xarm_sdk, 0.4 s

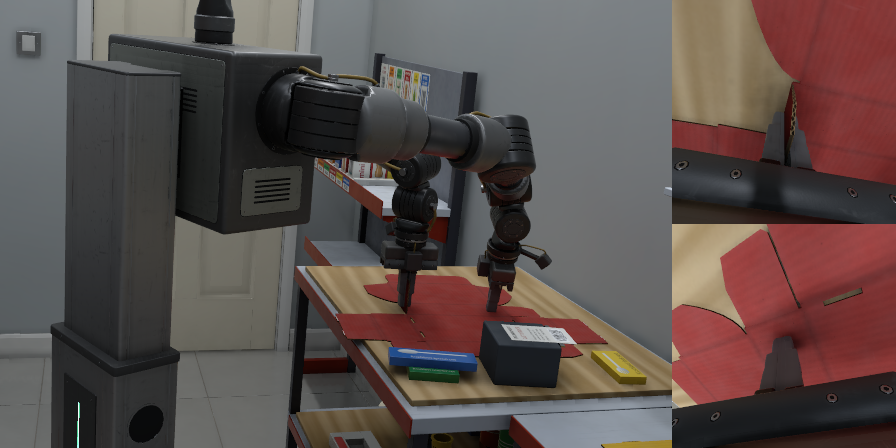R 689 -156 28, 17 20 -96, -68 -68 -26, 0. L 528 -50 35, 0 0 -100, 83 -55 0, 3. Base. Camera -795 -1184 599, 68 70 -23, 73 -68 8
right.set_servo_cartesian([688.6, -155.5, 28.2, -164.8, 1.0, -44.9])
right.set_gripper_position(0)
left.set_servo_cartesian([527.6, -49.7, 35.5, 180.0, -0.1, 56.3])
left.set_gripper_position(20)
base.move(0.0, 0.0, 0.0)

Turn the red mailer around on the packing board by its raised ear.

right.set_servo_cartesian([686.1, -160.7, 67.0, -167.3, 0.2, -37.8])
right.set_gripper_position(2)
left.set_servo_cartesian([541.6, -30.0, 36.3, 180.2, -0.1, 50.6])
left.set_gripper_position(0)
base.move(0.1, 0.0, 0.0)
